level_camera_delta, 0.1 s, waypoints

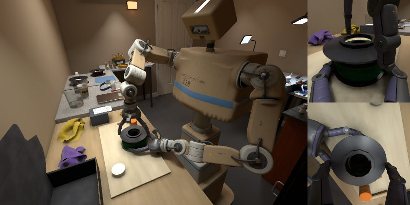R -118 467 598, 0 100 0, -100 0 4, 126, tips 0 -76 145, 0 73 146. L -99 521 588, -87 24 44, 45 0 89, 115, tips 0 68 147, 0 -64 147. Base. Camera 542, -1 45 90, 100 3 0

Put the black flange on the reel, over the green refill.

R498502500500494500491t500530507i500455505 L502510500498500497486t500474503i500538501 B500500500
